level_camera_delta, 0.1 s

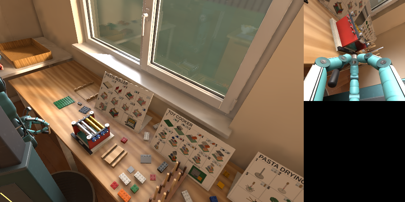R -560 817 661, 99 11 5, 10 -50 -86, 14, tips 0 -16 151, 13 8 152, -13 8 152. Base. Camera 918, 6 64 76, 99 -10 0

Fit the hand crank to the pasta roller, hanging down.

R500520500500500500486t500513493i488489492m512489493 B500500500
